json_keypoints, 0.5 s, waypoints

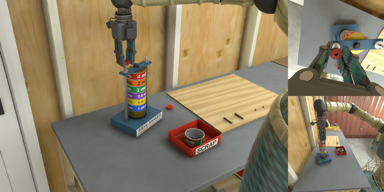R 846 35 327, -1 0 -100, 10 -99 0, 29. Camera -89 432 718, 78 -40 -48, -46 -89 0
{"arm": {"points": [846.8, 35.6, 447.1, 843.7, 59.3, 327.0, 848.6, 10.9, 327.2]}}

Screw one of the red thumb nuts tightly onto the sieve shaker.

{"arm": {"points": [851.9, 37.9, 441.7, 849.8, 56.8, 321.6, 853.8, 18.0, 321.8]}}
